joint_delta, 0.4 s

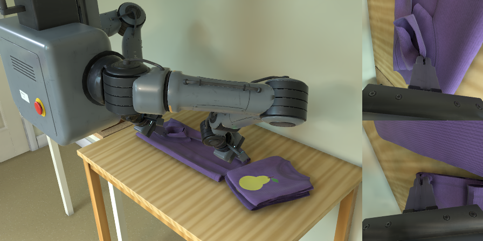R joints 85 53 -125 124 -26 -58 43, 470 -219 25, 67 0 -74, -74 -1 -67, 4. L joints 95 -2 -136 126 -80 -54 -42, 389 94 30, 67 1 -75, -75 0 -67, 2. Torso joints 526. Base. Camera -406 -935 777, 57 67 -47, 74 -67 -5

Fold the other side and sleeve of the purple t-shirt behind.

R500499506499486504509496 L512498495506521507494503
